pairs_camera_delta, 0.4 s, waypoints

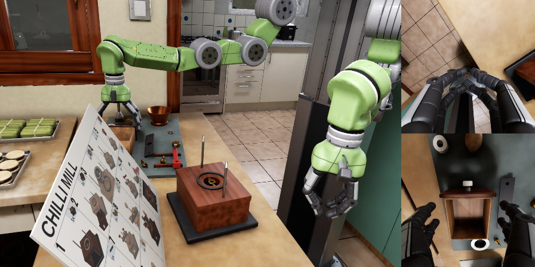R -283 -28 998, -4 91 42, 100 0 9, 120, tips 18 -68 147, 18 67 147, -18 67 147, -18 -67 147. L 257 151 599, -5 91 42, -94 -18 28, 4, tips 18 10 147, 18 -10 147, -18 -10 147, -18 10 147. Base. Camera 490, 5 -91 -42

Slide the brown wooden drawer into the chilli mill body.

R: position x=-1 y=+26 z=+11 rotation rx=+0.0 ry=+0.0 rz=+0.1 grip=+1 thumb thumb_x=+0 thumb_y=+0 thumb_z=+0 index index_x=+0 index_y=+0 index_z=+0 middle middle_x=+0 middle_y=+0 middle_z=+0 ring ring_x=+0 ring_y=+0 ring_z=+0 | L: position x=+0 y=+1 z=+0 grip=-1 thumb thumb_x=+0 thumb_y=+1 thumb_z=+0 index index_x=+0 index_y=-1 index_z=+0 middle middle_x=+0 middle_y=-1 middle_z=+0 ring ring_x=+0 ring_y=+0 ring_z=+0 | base forward=+0 left=+0 turn_left=+0.0
